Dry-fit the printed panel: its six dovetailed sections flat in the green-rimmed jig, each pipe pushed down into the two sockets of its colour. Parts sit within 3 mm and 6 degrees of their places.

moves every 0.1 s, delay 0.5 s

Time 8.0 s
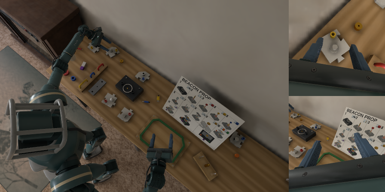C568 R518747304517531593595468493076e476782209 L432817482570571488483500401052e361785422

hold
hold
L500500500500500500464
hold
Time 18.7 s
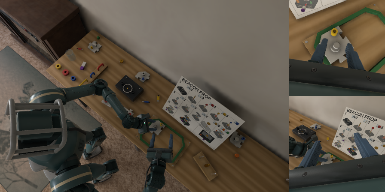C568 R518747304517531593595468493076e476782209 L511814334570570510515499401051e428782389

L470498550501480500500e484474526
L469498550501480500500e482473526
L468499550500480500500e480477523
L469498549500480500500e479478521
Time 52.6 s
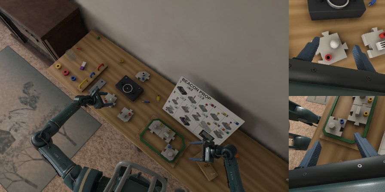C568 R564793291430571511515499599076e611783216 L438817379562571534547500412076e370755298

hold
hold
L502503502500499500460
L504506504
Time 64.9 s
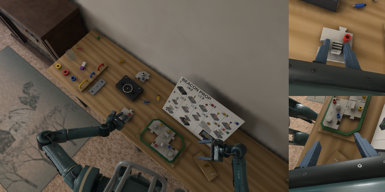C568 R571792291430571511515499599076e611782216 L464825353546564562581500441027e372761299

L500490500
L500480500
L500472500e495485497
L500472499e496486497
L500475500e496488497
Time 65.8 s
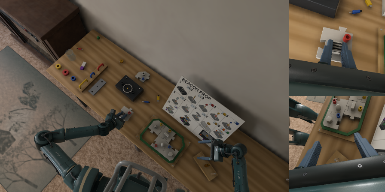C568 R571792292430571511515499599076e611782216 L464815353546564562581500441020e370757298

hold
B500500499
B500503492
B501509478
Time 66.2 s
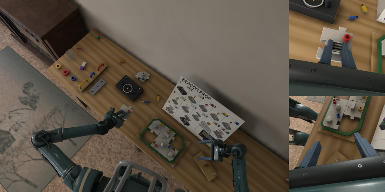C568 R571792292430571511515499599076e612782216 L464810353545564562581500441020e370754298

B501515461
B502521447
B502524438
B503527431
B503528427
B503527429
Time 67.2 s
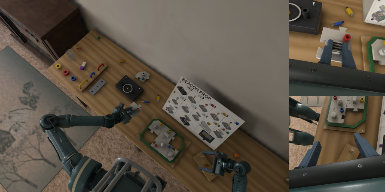C568 R573791274435571527538499593076e593782189 L483810358558564550565500424020e380754329

B500504488
hold
hold
hold
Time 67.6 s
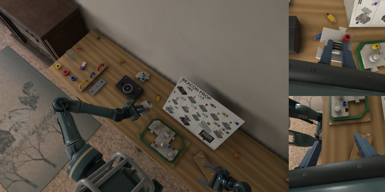C568 R571791261441571538554499584076e577782175 L498810360566564538550500414020e390754348

hold
hold
hold
L501499494500505500500
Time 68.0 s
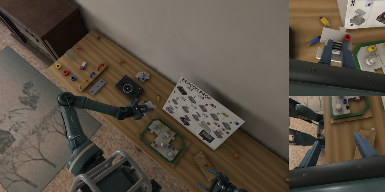C568 R571792258442571540556499583076e575782173 L501810359568564536547500412020e392754350

L502497487500510500500
L503496481500515500500
L503496477500517500500
L503497476500518500500
L502497476500519500500
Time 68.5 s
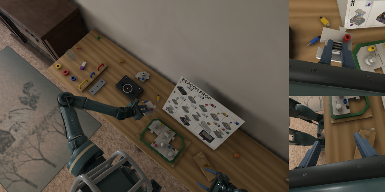C568 R571792258442571540556499583076e575782173 L501810359568564536547500412020e391754350

Re500500500 L502497475500519500500e500489500
L502498475500519500500
L503498475500519501500
L502499476500519501500
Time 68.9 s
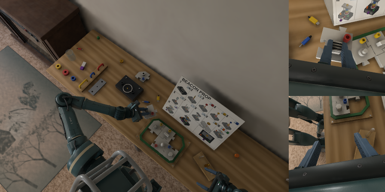C568 R571792258442571540556499583076e575782173 L502808351574564520527500404020e389753349

L502500476500518500500e505496503
L501501475500518500500e504500503
L500502475500519500500
L501503475500520500500
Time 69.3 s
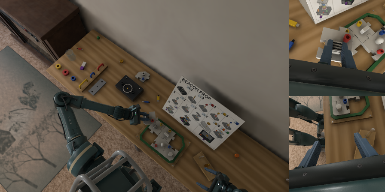C568 R571791258442571540556499583076e575782173 L503807341577564500500500400020e390748349

L501503476500519499500
L500505477500518499500
L499508480500518500500
L499510485500516500500
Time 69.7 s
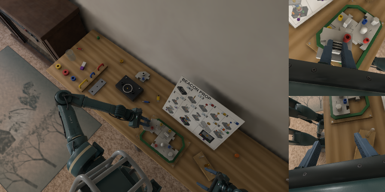C568 R571792258442571540556499583076e575782173 L503807331574564480474500403020e393747350

L499512491499512500500
L499512496500507500500
L500508499
hold
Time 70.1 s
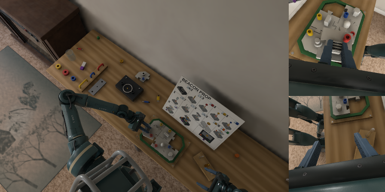C568 R571791258442571540556499583076e575782173 L504809321566564461449500414020e397751352

hold
hold
L499503502
L499507503
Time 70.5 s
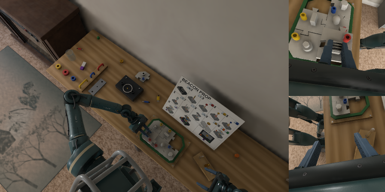C568 R571792258442571540556499583076e575782173 L503814318560564452437500422020e400754353

L499509503499499500500
L500508502
L500505501
hold
hold
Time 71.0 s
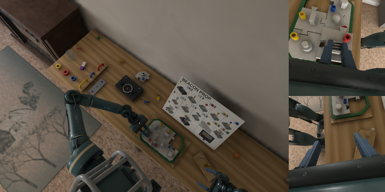C568 R571792258442571540556499583076e575782173 L503815318560564452437500422020e400755353

hold
hold
L499501500
L499502501
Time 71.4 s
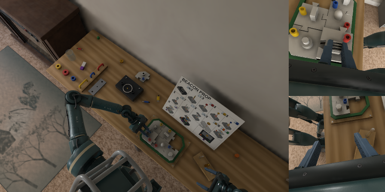C568 R571792258442571540556499583076e575782173 L503818319560564452438500422020e400756353

L500503501
L500504500
L500504500
L500503501
L500503501
L500503500
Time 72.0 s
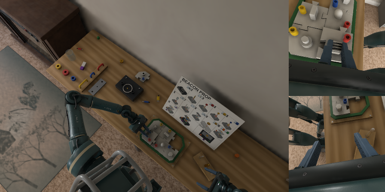C568 R571791258442571540556499583076e575782173 L503819319560564452438500422020e400756353

L500504500
L500505500
L500505500
L500503500
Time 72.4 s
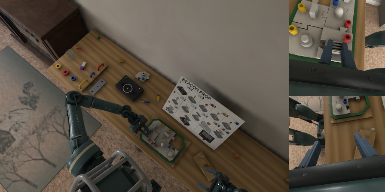C568 R571792258442571540556499583076e575782173 L503821319560564452438500422020e400757353

hold
hold
L500500500501500500510
hold
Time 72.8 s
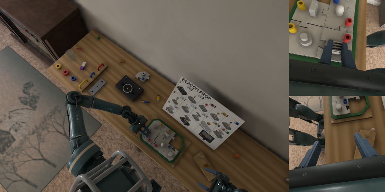C568 R571792258442571540556499583076e575782173 L503823319560564452438500422020e401758353

hold
hold
hold
hold
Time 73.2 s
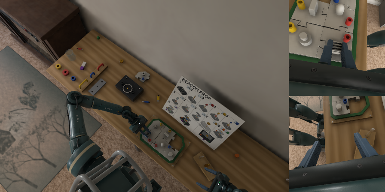C568 R571792258442571540556499583076e575782173 L503823319560564452438500422024e401758353

L497489502
L494478504500500500540
L493473510500496501540e486485496
L494476516501491502540e484484495
L496482528502486503538e485487494
L498490539502483503500e487490494
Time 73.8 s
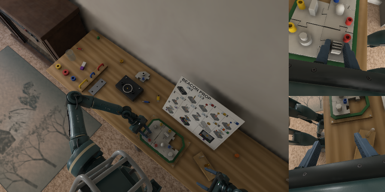C568 R571792258442571540556499583076e575782173 L503821320560564452438500422030e400757353

L499495546502482504500e491491496
L499497547502481504500e495492497
L498497548501481504500
L497498548501481504500
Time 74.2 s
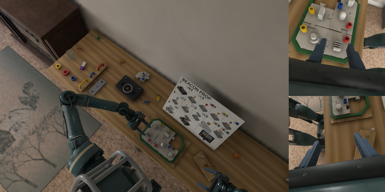C568 R571791258442571540556499583076e575782173 L500811327564566461447500415056e393752351

L498498547501482505500
L498498546501482505500
L497498547501481505500
L497499547501481504500
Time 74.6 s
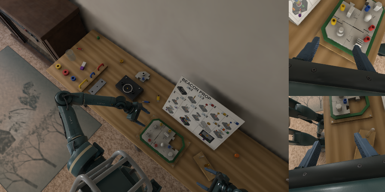C568 R571791258442571540556499583076e575782173 L499810346568571480472500404076e391748350

L497499547500481504500
L497500546499481505500e515490505
L496500547499481505500
L496501546499482504500
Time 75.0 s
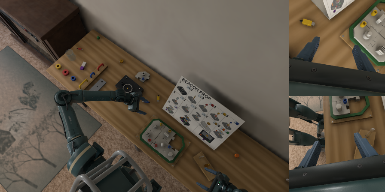C568 R571792258442571540556499583076e575782173 L498809366566576498498500400076e392746350

L495502546499482504500
L496502546499481504500
L496502545499481504500
L496503545498482504500
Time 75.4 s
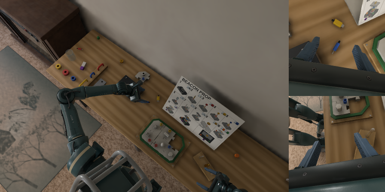C568 R571792258442571540556499583076e575782173 L497809385559580515525499403076e397743352

L496503545497482504500
L496504545497481504500
L497507542498482503500
L498510537498484503500
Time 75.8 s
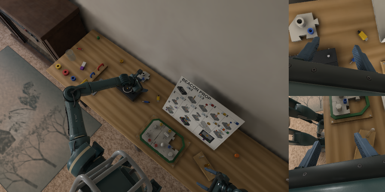C568 R571792258442571540556499583076e575782173 L495810405548583527550500413076e406742354

L499514524498488502500
L501516511499493501500
L501512503
hold
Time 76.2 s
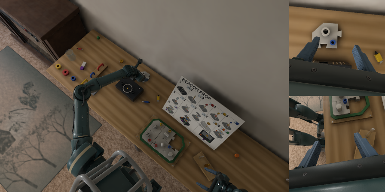C568 R571792258442571540556499583076e575782173 L494812423535587535571499429076e419744357

hold
hold
L501503501500500500460
L502506503500501500500
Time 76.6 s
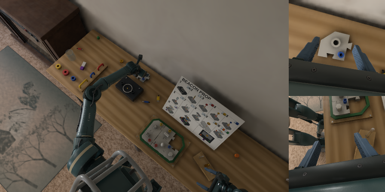C568 R571792258442571540556499583076e575782173 L494818430529588536579499438076e428748357

L503508503
L502508504501501500500
L502509503501501500500
L503511503500501500500
L503512503
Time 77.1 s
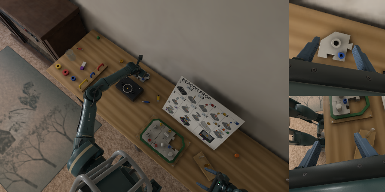C568 R571791258442571540556499583076e575782173 L494819430529588537579500438071e429749357

L502512502
L501507501
hold
hold
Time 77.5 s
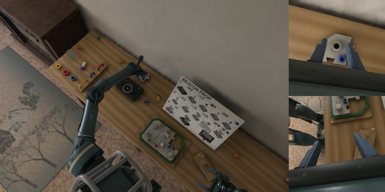C568 R571791258442571540556499583076e575782173 L495822431530588537577500437036e432753357

L500500500500500500464
hold
hold
hold
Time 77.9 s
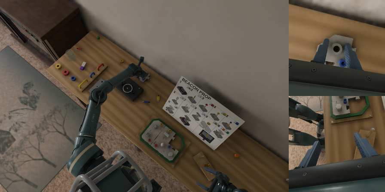C568 R571792258442571540556499583076e575782173 L496826432530588536577500437036e434755356

hold
hold
hold
hold
L500488500
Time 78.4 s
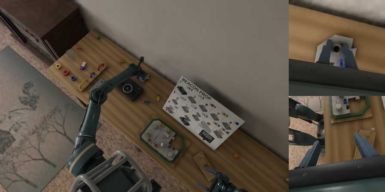C568 R571792258442571540556499583076e575782173 L496826432530588536577500437023e434755356

L500475500
L499468500500501500500
L501468497500503500500
L505468488500508500500e489478500
L512467475500513500500
L517477461500516500500
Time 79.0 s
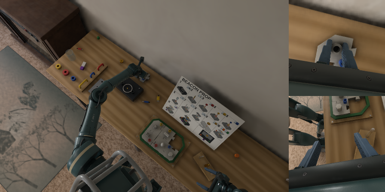C568 R571792258442571540556500583076e575782173 L496823432530588536577500437023e432752357

L522486451500518500500
L524493447500518500500
L525493445500518500500
L525494445500518500500
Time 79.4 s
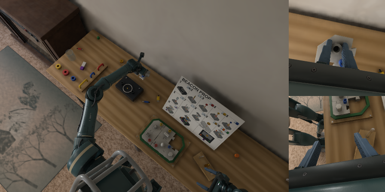C568 R571791258442571540556499583076e575782173 L497810429533588534572500431023e428744357

L524494446500518500500
L524496445499518500500e506492499
L525496445499518500500
L525498445500518500500
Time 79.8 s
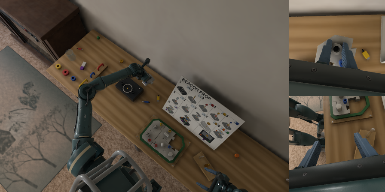C568 R571792258442571540556500583076e575782173 L506804409540588525552500415023e421738356

L524499445500519500500
L524500445500519500500
L524501445500518500500
L524503445500518500500e523498498
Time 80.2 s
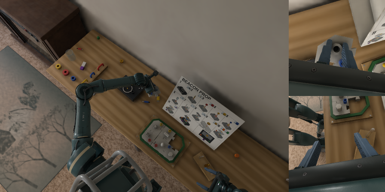C568 R571792258442571540556499583076e575783173 L517801386546588514529500404023e422735355

L523504447500518500500e526499497
L523505447500518500500e528500496
L523506446500518500500
L523507445500517500500
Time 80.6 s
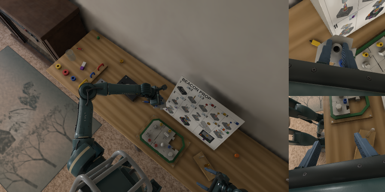C568 R571791258442571540556499583076e575782173 L527801362548588501502501400023e429735355

L523507445499518500500
L522507447500518500500
L521510448500518500500
L517517459500516500500
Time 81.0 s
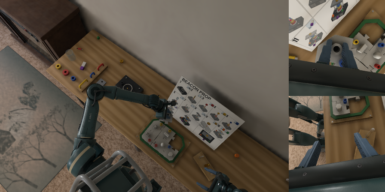C568 R571791258442571540556499583076e575782173 L537803339546588489476501403023e441734353

L512524472499514500500
L506525486500508500500
L502520496500503500500e507508497
L500512500e502503499
